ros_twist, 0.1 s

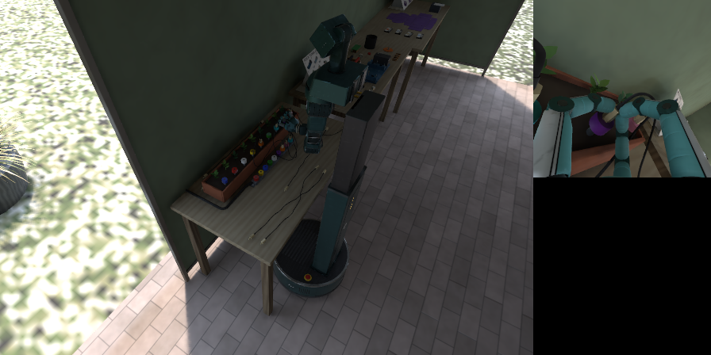R 467 -381 960, 84 -54 1, -52 -81 26, 6, tips 0 -20 138, 5 3 135, -8 4 135. Base. Camera -360 1073 2154, 38 -57 -73, -84 -55 -1

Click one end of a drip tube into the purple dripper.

twist: {linear: {x: 0.000, y: 0.000, z: 0.050}, angular: {x: 0.00, y: 0.00, z: 0.00}}
gripper: {position: 0.013}
thumb: {thumb_x: 0.000, thumb_y: -0.015, thumb_z: 0.009}
index: {index_x: 0.000, index_y: 0.000, index_z: 0.000}
middle: {middle_x: 0.000, middle_y: 0.000, middle_z: 0.000}
cmd_vel: {linear: {x: 0.000, y: 0.000}, angular: {z: 0.00}}
